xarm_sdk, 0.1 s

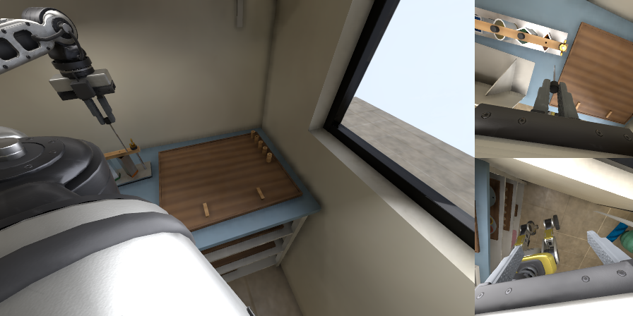R 248 -207 407, 0 0 -100, 0 -100 0, 110. L 159 625 288, 0 0 -100, 92 -38 0, 14. Base. Head 43 44. Camera 100 56 541, 53 49 -69, 68 -73 0
right.set_servo_cartesian([248.1, -206.5, 406.8, -179.9, 0.0, 0.0])
right.set_gripper_position(850)
left.set_servo_cartesian([159.4, 624.5, 287.6, 179.8, 0.2, 67.4])
left.set_gripper_position(112)
base.move(0.0, 0.0, 0.0)
head.move(43.0, 43.5)

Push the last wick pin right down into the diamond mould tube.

right.set_servo_cartesian([248.2, -206.3, 406.7, -180.0, 0.0, 0.0])
left.set_servo_cartesian([150.6, 668.2, 291.4, 180.1, -0.1, 67.3])
left.set_gripper_position(57)
base.move(0.1, -0.1, 0.0)
